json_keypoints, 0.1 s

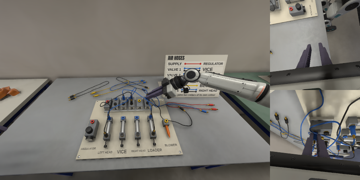R 537 -94 90, 17 69 -70, -97 23 0, 13. L 272 463 199, -1 -34 -94, -100 0 1, 27. Base. Head -1 44. Camera 151 -1 512, 72 -1 -69, -1 -100 0
{"right": {"points": [516.8, -176.5, 174.4, 552.9, -97.4, 90.0, 521.1, -89.8, 89.9]}, "left": {"points": [273.7, 504.6, 311.2, 248.5, 463.5, 198.8, 295.3, 463.3, 198.2]}, "base": [0.0, 0.0, 0.000], "head": [-0.015, 0.763]}

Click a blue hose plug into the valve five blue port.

{"right": {"points": [517.5, -175.4, 162.6, 546.8, -95.9, 77.1, 527.3, -91.2, 77.1]}, "left": {"points": [274.8, 504.6, 311.1, 249.5, 463.5, 198.7, 296.2, 463.3, 198.0]}}
